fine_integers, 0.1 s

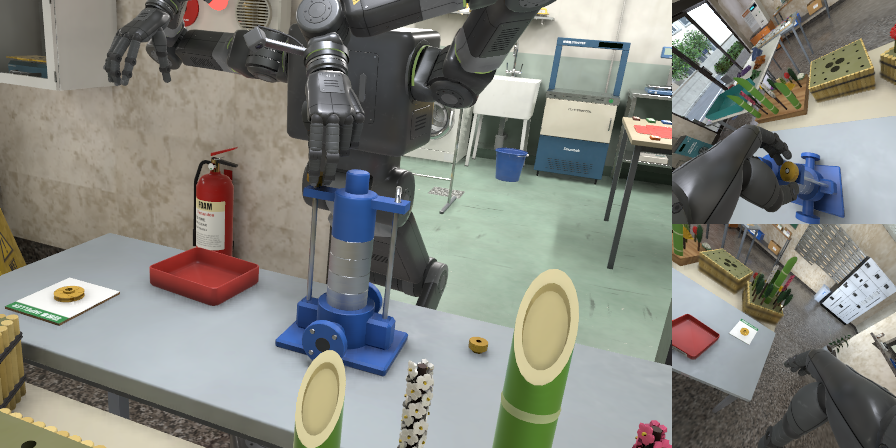R 292 -339 323, 0 0 -100, 100 0 0, 96, tips 15 -12 123, 21 106 124, 4 106 125, -13 107 122, -28 104 102. L 471 188 257, -1 0 -100, -75 -66 0, 32, tips 15 -23 125, 24 -70 125, 6 -70 125, -10 -41 59, -22 -40 52. Base. Camera 1181 615 455, -83 -46 -31, -50 86 7
29150,-33946,32313,-22198,-22225,-17,9600,1494,-1205,12306,2111,10565,12424,395,10632,12532,-1255,10668,12163,-2815,10435,10223,47136,18846,25732,28644,-12897,-89,3197,1524,-2292,12450,2436,-6990,12548,581,-6989,12529,-956,-4107,5850,-2176,-3990,5244,0,0,0

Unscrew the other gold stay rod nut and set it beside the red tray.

29137,-33976,32300,-22203,-22215,-6,9600,1492,-1200,12307,2112,10562,12425,393,10631,12533,-1256,10666,12164,-2816,10434,10224,47110,18772,25912,24365,-19786,-57,3096,1531,-2347,12451,2337,-6976,12547,588,-6956,12519,-957,-4056,6407,-2119,-3993,5648,9,0,-3
